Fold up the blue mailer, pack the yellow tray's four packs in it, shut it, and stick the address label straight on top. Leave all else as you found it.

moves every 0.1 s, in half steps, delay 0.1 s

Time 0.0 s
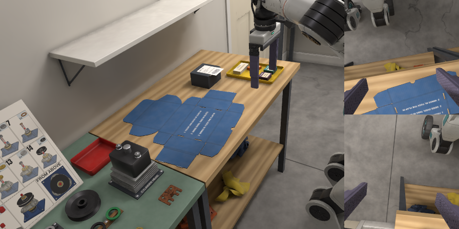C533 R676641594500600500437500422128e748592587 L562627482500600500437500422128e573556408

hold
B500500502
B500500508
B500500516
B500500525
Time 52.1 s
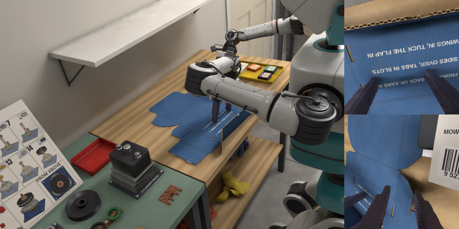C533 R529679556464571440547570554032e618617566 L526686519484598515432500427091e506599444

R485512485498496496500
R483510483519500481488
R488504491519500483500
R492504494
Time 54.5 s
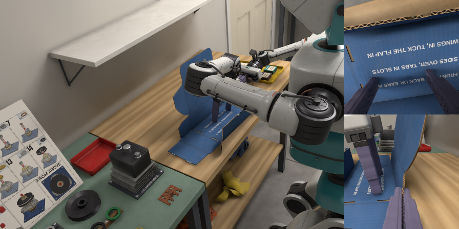C533 R537676548427523436435505576002e649636562 L526686519484598515432500427091e506599444

hold
hold
hold
R494504492504498498500
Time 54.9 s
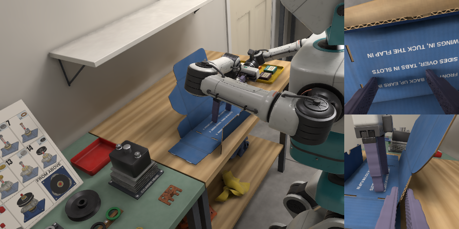C533 R537676548431523432430500571014e647636563 L526686519484598515432500427091e506599444

R483508481506496496500
R470512467508494494500
R464516456510494492497
R462516452510494492500
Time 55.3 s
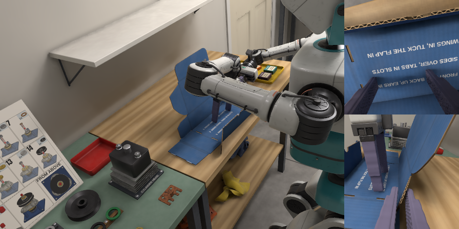C533 R533677544432529432429499570014e644635563 L526686519484598515432500427091e506599444

R462516454510494492500
R466516458509494490500
R472516465508494492486
R479512473506496494500
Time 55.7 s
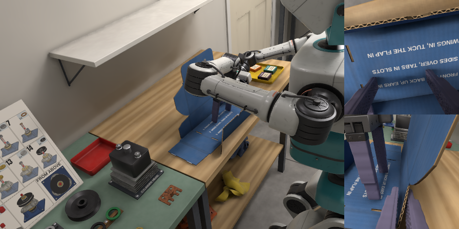C533 R525680536437538433427498568004e638635564 L526686519484598515432500427090e506599444

R483510481
L504518498
L508500492500500498493
L505480474504488494500
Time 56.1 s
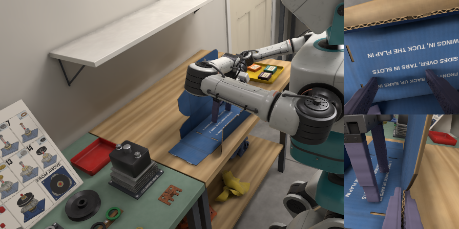C533 R524680535439540432425499567003e636635564 L526686518485598514432500426090e506599443

L490460452509470488480e465470444
R500508498 L475462431517452479500e447472406
L462478416523436471471
L451490408522428463500
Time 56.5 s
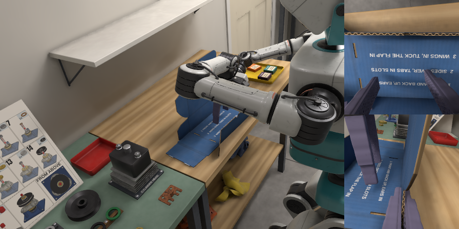C533 R523680533438540432426499567003e636635564 L523679506492598521456515411064e494594423

L447494410520428459494
L444500417514428455500
L440504419510432451497
L436504423507434448500
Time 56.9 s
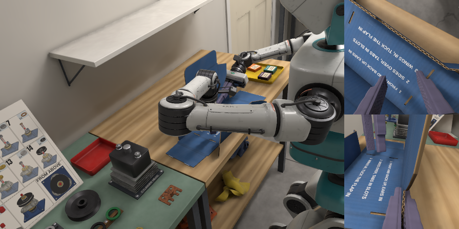C533 R523680533438540432426499567003e636635564 L511678487508594534517532407053e488602388

L434504429507436446500e520530381
L425506448503446448500
L413508472498458452500
L410508502494472460500
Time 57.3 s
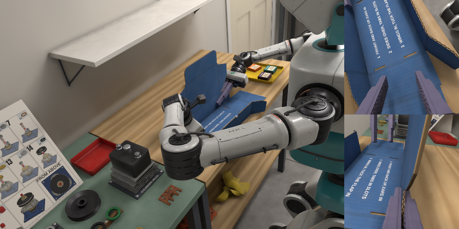C533 R523680533438540432426499567003e636635564 L495679473527585545566517427053e491608371

L417506530493488470497
L438504543497498480500
L462502544502500490500
L480502531502500498500
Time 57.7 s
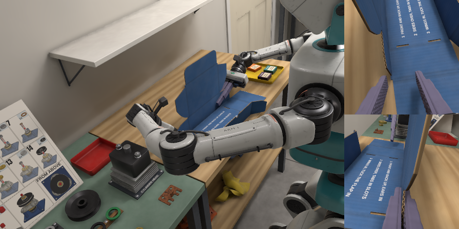C533 R523680533438540432426499567003e636635564 L479680480541579545574500433050e488613387

hold
L498500504
hold
hold
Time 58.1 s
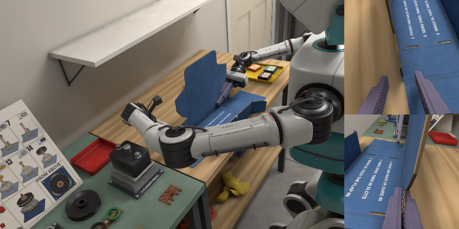C533 R523680533438540432426499567003e636635564 L477680483541579545574500433050e488613389

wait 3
L498502500
hold
L498502500
hold
hold
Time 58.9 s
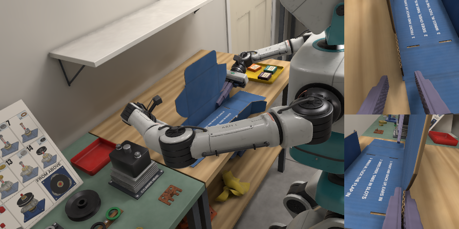C533 R523680533438540432426499567003e636635564 L477680483541579545574500433050e488613389

L502500502502500498500
L515502515508500492500
L531504524513500487500
L553504513515500485500
L568502495515500487500
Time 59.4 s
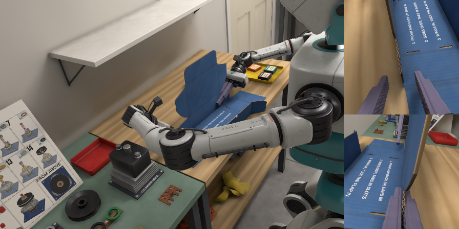C533 R523680533438540432426499567003e636635564 L482680486546573551574500432050e488617387

L569500485513500489500e509510445
L569498485513500487500e511506447
L570500497513500487500
L565500513513500487500
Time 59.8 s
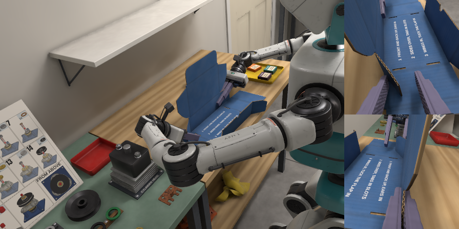C533 R523680533439540431425499566003e636635564 L497681483552563558574500433050e490620376

L552496531511502489500
L534496544510502492500
R498508502 L514496547506502494500
L496498542
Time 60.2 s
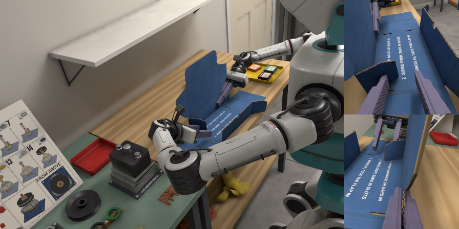C533 R523680533439540432425499567003e636635564 L507680490557554562574500433050e490624380

L486498535
R500508502502500500500 L483500525
L489500513
hold
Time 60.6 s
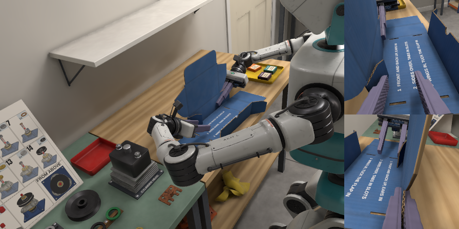C533 R523680533438540432426499567003e636635564 L505680497557553562574500432049e489625386

L501500486
L502498468496498502500
L487496447489498511500
L473488431479500519500
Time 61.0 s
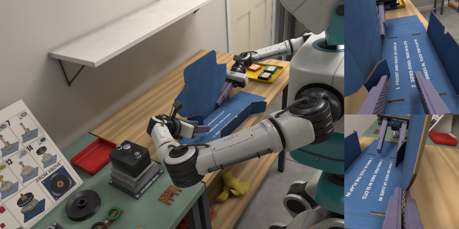C533 R523680533438540432426499567003e636635564 L505679492556556561574500433050e490622380

L486460427467502528500e500420462
L514436427460502534500e504404468
L551438429462500534500e510414467
L579454428467500528500
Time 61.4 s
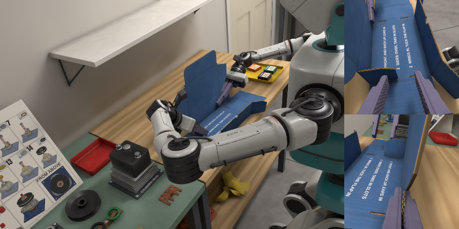C533 R523680533439540432426499567003e636635564 L504669476540580545574501433050e491604371

L596476425473500521500
L600498425477502517500
L583528438483502513500
L560554457488502509500e498500504
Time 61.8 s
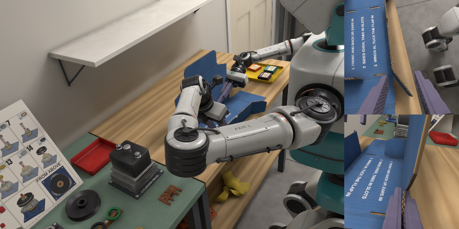C533 R523680533438540432426499567003e636635564 L525666460525592529574501433050e493598366

L533578478492500502500e493512514
Re498496502 L506588494
L468564494
L438530493
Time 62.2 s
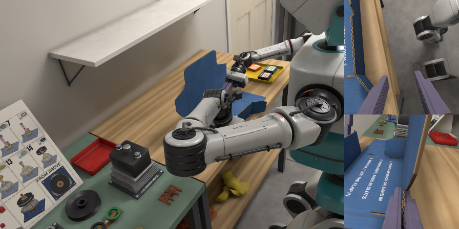C533 R523680533439540432426499567003e636634564 L529682455523594525574500433049e492601368

L424520510
L430510536
L451502555
L473498565
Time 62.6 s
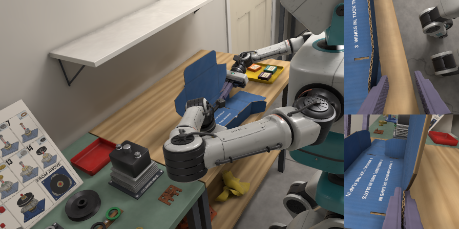C533 R523680533438540432426499567003e636634564 L514685460523594525574500433049e491603373

L497498568
L517500567
L535500556502500500500e493490558
R500508500 L548498542504500500500e496492544
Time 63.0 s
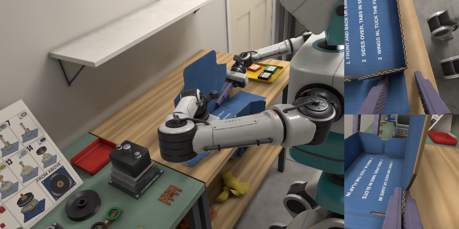C533 R523680533438540432426499567003e636634564 L515685474523594525574499433050e488602388

L549496522504500498500e497500520
L548498504504500496500e498498504
L540500492504500498500
L529500489
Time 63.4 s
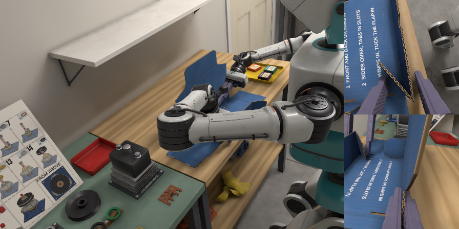C533 R523680533439540432425499566003e635633564 L526685478525593527574500433050e488601390

L516500491
L504500498
L490498500500500498500
L474496501502500496500
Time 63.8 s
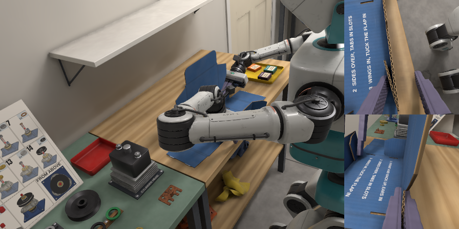C533 R523680533439540432425499566003e635633564 L529684477525593528574500433050e488601389

L457494490504502496500
L449492477506502496497
L442490465506500496500
L434490457504500496474
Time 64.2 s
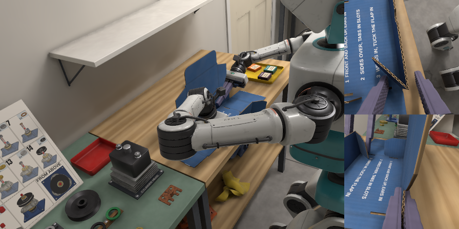C533 R523680533439540432425499567003e635633564 L519683473528591531574500432050e489604379

L420492462498500502500
L408494467490500508463
L409494448490500508500
L418494426494500504493
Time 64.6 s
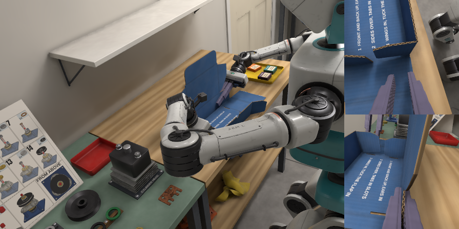C533 R523680533439540432425499567003e635633564 L501681465526592528574500432013e491604371

L428494419496498502500e521494447
R500506502 L440494427496500502495
R502500504494500506500 L453496442
R502494504489500511500 L464498460498500502500
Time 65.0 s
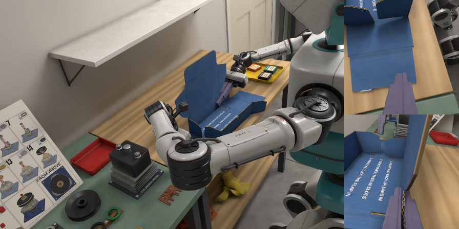C533 R523680533439540432425499567003e636635564 L486679448524593526574500433000e495604360

R504486506487502513500 L483500479
R504484506485502515500 L496500494
R502490506 L500500500
R500498502496500504500
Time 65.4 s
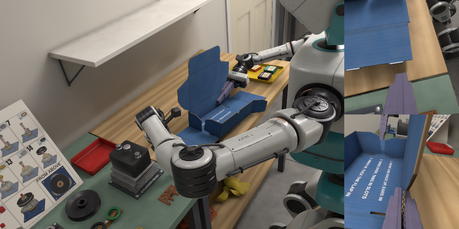C533 R524677534435528429426499567003e637638563 L482679444523594526574500433000e496604359

hold
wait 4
L500500502
hold
hold
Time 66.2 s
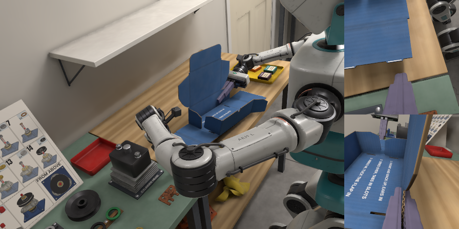C533 R524677534435527429426499567003e637638563 L482679444523594526574500433000e496604359

hold
L517500515500502502500
R500502500500500502500 L530496531502510504500
R498506500504500500500 L530480535506532510500
R498510498506500496500 L526462533511554515511
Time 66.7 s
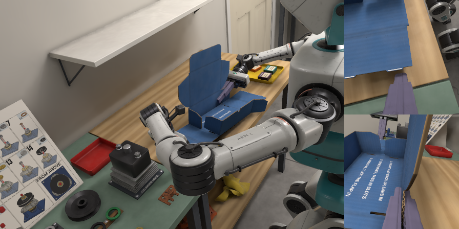C533 R524677534435528429426499567003e637637563 L486678448523594525569503428000e495603362

R496512496508500494500 L522452535509572522500
R494512492508500494500 L516450539505586528527e483470551
R496510492508498496500 L512452543501590530500e481464565
R498510490508498496500 L510456546497590530522e482468577
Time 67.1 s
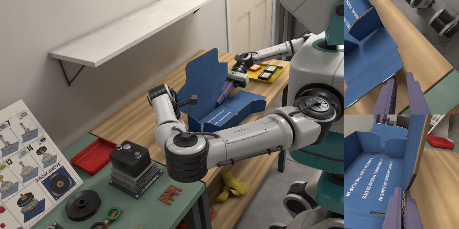C533 R523680534437537432426499568003e636635564 L490668456518597518517515403027e492598372

L508462550493590528500e484470587
R500508494 L511468556489586525522e491464593
R500508496500498500500 L519478561489576521500
L529490565489560517507
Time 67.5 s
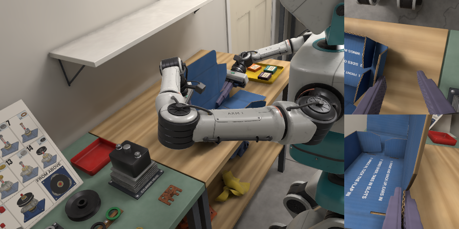C533 R523680534438540433426499568003e636634564 L493660467505600505450507413069e490591392

L541506564493534510500
L549522562
L545536552
L536544544502498498506
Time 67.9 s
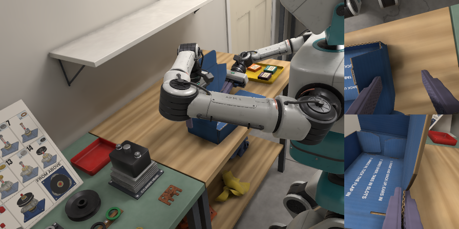C533 R523680534438540432426499567003e636634564 L503662480499600499432499426074e491591408

R500508496 L523552529
L509558512502500500490
L498558498502500500500
L492558490500500500460e496520496
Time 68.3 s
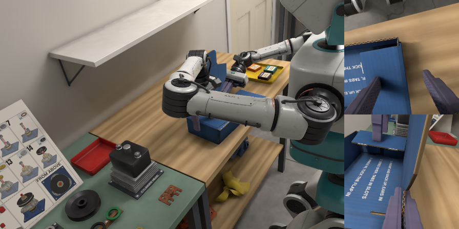C533 R523680534438540433426499567003e636634564 L507674485500600500432500426072e491596412

L494548492
L498536496498498500471
L494532492
L492526490496500500490
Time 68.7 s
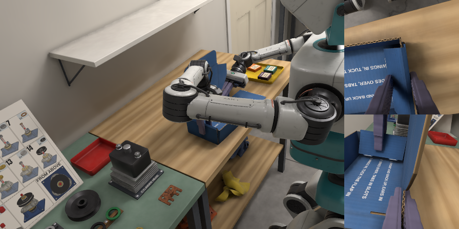C533 R523680533438540433426499567003e636634564 L507679486501600502432502426027e491598412

L492526490496500502490
L494526490496498502490
L494524492496498500490
L496526492496500500490
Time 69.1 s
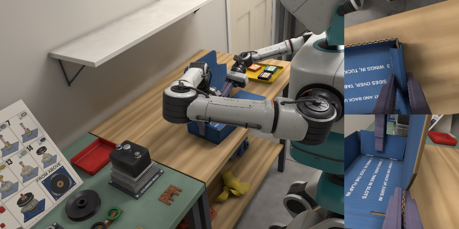C533 R523680533438540433426498567003e636634564 L506680485500600501432501426018e490598412

L496526494498500500491
R500508500500498500527 L498526496498498500493
L498526496498498500493
L500526496498500500494
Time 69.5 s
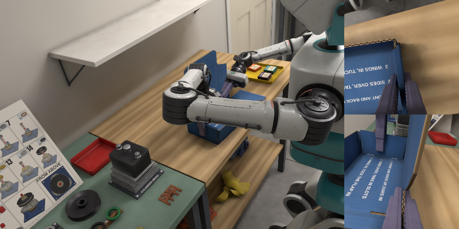C533 R523680533438540433426498567003e636634564 L506681484500600501433501426011e490599412

L500524498498500500495
L500522498498498500495
L502522498498498500495
hold
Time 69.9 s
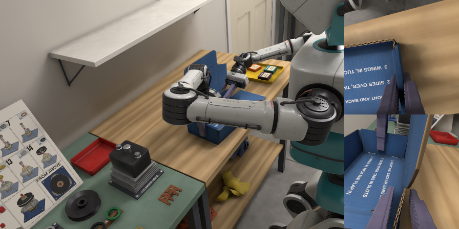C533 R523681533438540432426498567030e636635564 L506682484500600501433501426010e490599412

hold
hold
hold
hold
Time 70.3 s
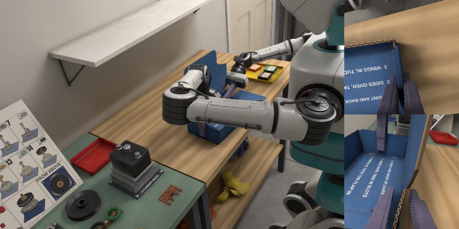C533 R523681533438540432426498567030e636635564 L506682484500600501433501426009e490599412

R498502500
L502522498498500498500
hold
hold
R519502513509500490516 L502514500
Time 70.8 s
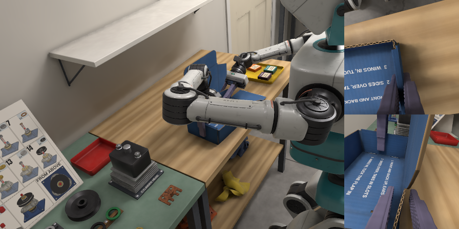C533 R523681533438540432426498567030e636635564 L505682484499600501432500426009e490599412

R541500528521500479520 L502508500
R560496543527502475500 L502506498
R570498547529500473500
R567500517519500483500
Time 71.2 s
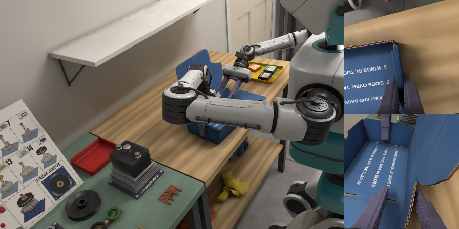C533 R534680540445559441426499567050e644624567 L506682484499600501433500426009e490599412

R553502477504500496500
R533504446492498504500e536492496
R513502431486498509500e524504495
R487498431487498511500e504518496
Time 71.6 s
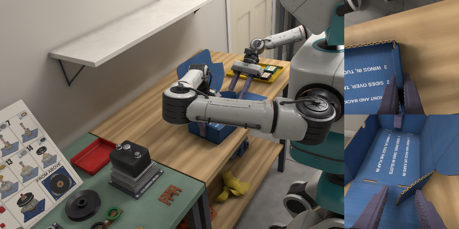C533 R543681534447562442426499567050e652622566 L506682484500600500432500427009e490599412

R465496442487500511500e480522499
R454494466490500508500e464518502
R454496492
R458498508
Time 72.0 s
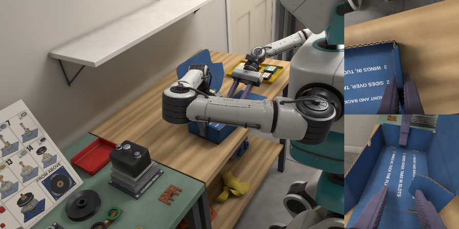C533 R536680524443553437426500567050e646626566 L506682484500600501432500427009e490599412

R469500514
R483500511
R496500506
R514498501
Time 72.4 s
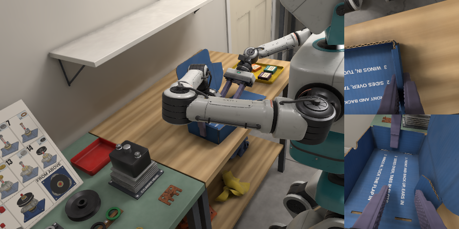C533 R530679525443553437426500567049e642627566 L506682484500600501433500426009e490599412

R530498501504500498500
R549498518511500489500
R562492533519500483500
R569464521529498473500
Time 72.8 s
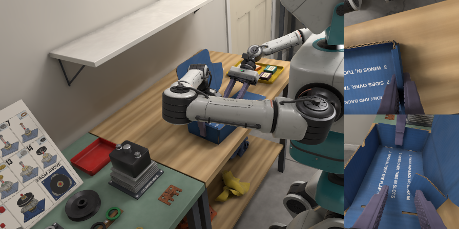C533 R539679528446560441426499567050e650621566 L506682484500600501432500426009e490599412

R572440496536498464500
R576438466534500462500
R581452438528498463500
R588474418518496463500e478466505 Le500504500
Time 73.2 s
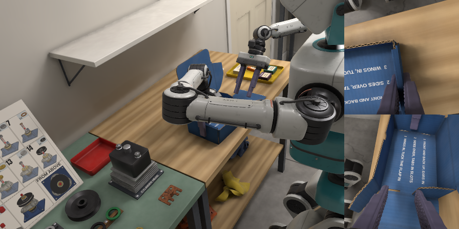C533 R555667524464583458426502567050e652610567 L506682484500600501432500426009e490599412

R590498409510498465500e472474503
R574526422505498472500
R553552443503496480500
R529576471
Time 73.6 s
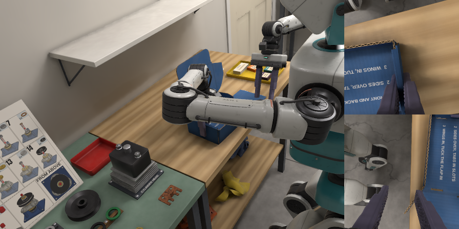C533 R572669507485592465427513567050e647608568 L506682484500600501432500426009e490599412

R508586496500500498500
R500564532504500506500
R495536562513500513500
R478534571511500511500
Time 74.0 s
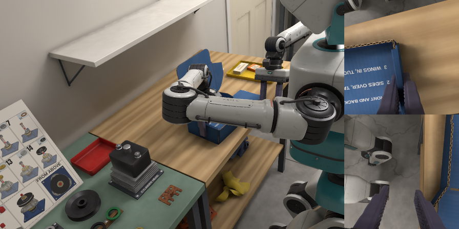C533 R574682510483594470426508567050e652612567 L506682484500600501433500426009e490599412

R453512564509500512500 L498506500500500500500
R438500539e466494508
R431498513502500502500
R433498489
